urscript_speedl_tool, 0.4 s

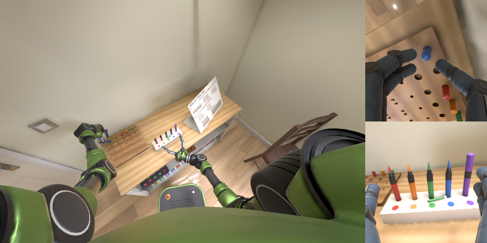R -73 807 348, -59 0 81, 81 0 59, 126, tips 0 -75 145, 12 74 147, -12 74 147. L -589 868 398, 1 100 -7, -10 7 99, 25, tips 0 22 145, 12 -21 147, -12 -21 147. Base. Camera 939, 0 84 54, 100 0 0

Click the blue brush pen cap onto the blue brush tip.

speedl(in_tool([0.000, 0.000, 0.000, 0.00, 0.00, 0.00]), a=5) # right
rq_move(0) # right
set_thumb([0.000, 0.000, 0.000]) # right
set_index([0.000, 0.000, 0.000]) # right
set_middle([0.000, 0.000, 0.000]) # right
speedl(in_tool([-0.005, 0.007, 0.045, 0.02, 0.02, 0.00]), a=5) # left
rq_move(204) # left
set_thumb([0.000, 0.000, 0.000]) # left
set_index([0.000, 0.000, 0.000]) # left
set_middle([0.000, 0.000, 0.000]) # left
set_base([0.000, 0.000, 0.000])
